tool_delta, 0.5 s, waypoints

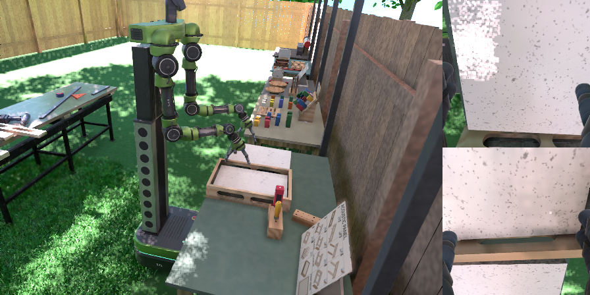R 159 947 1654, 4 100 8, -98 3 20, 126, tips 0 -75 146, 12 73 147, -12 73 147. L 234 947 1993, 0 100 -9, 97 -3 -24, 126, tips 0 75 145, 12 -74 146, -12 -73 146. Base. Camera 1867, 3 46 89, 100 -6 0

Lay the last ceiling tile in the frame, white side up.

R501500500500500500499t500500500i500499500m500499500 L499500500500500500500t500500500i500501500m500500500 B512606500
